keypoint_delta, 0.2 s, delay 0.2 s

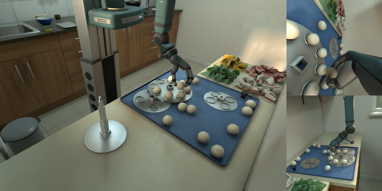R 194 407 665, -6 82 -57, 100 4 -5, 33, tips 15 22 124, 21 71 125, 4 70 125. Base. Camera 494, 2 59 81, 100 -3 0

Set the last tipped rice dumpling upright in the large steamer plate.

R408516575537478467507470471t500503500i500497499m500500500 B500500500
